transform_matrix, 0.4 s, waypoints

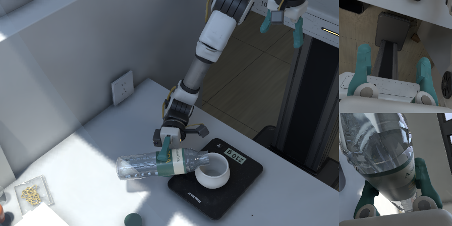R 636 -62 904, 86 50 -3, 7 -7 100, 53. L 340 34 1173, 0 0 -100, 0 -100 0, 72. Camera 1106 390 1770, -51 -47 -72, -66 75 -2
right matrix: -0.499 0.070 0.864 0.636 0.862 -0.068 0.503 -0.062 0.094 0.995 -0.027 0.904; gripper: 0.053
left matrix: 1.000 0.000 -0.002 0.340 0.000 -1.000 0.001 0.034 -0.002 -0.001 -1.000 1.173; gripper: 0.072

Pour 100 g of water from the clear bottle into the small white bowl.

right matrix: -0.501 0.056 0.864 0.637 0.862 -0.057 0.504 -0.062 0.077 0.997 -0.020 0.907; gripper: 0.048
left matrix: 1.000 0.000 -0.001 0.339 0.000 -1.000 0.000 0.034 -0.001 0.000 -1.000 1.173
